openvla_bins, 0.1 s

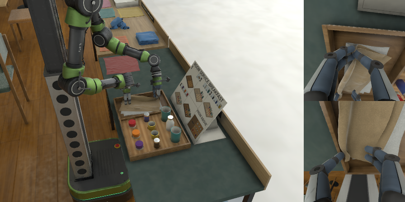R -158 -14 1736, -2 68 73, 20 72 -66, 49, tips 0 -34 145, 12 33 147, -12 33 147. L 32 -30 1768, 0 77 64, 27 62 -74, 0, tips 0 4 146, 12 -7 148, -12 -5 147. Base. Camera 1135, -1 -77 -63

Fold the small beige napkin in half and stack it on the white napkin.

128 130 127 127 128 128 101 128 128 128 128 128 128 128 128 128 128 128 128 128 128 128 0 128 128 128 128 128 128 128 128 128 128 128 128
